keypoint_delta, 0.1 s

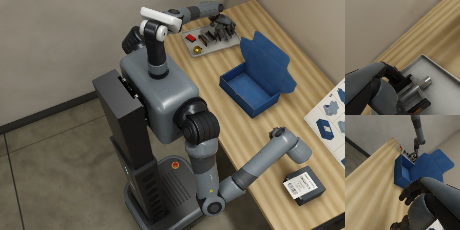R 376 1268 654, 12 99 12, -21 -9 97, 50, tips 17 14 124, 27 80 125, 6 80 125, -16 80 121. L 233 1400 1448, 2 100 -1, -96 2 -27, 82, tips 17 2 124, 28 -95 125, 6 -97 124, -13 -40 67. Base. Camera 2219, -4 84 54, 100 5 0

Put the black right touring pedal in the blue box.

R500500501502500496500500505t500500500i500500500m500500500r500500500 L500504500500498499492502497t500502500i500504500m500505501r500500500 B500500500
